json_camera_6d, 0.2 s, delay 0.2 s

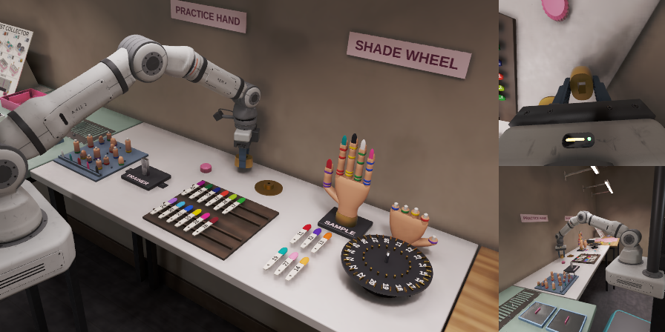R -17 -17 1511, -3 87 49, 18 -47 86, 41. Base. Camera 1558, 4 -87 -49
{"arm": {"position": [-0.017, -0.017, 1.511], "rotation": [-0.983, -0.115, 0.140, 0.178, -0.474, 0.862], "gripper": 0.041}, "base": [0.000, 0.000, 0.000]}

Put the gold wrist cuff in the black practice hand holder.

{"arm": {"position": [-0.099, -0.057, 1.476], "rotation": [-0.885, 0.197, -0.421, -0.464, -0.443, 0.767], "gripper": 0.031}, "base": [0.000, 0.000, 0.000]}
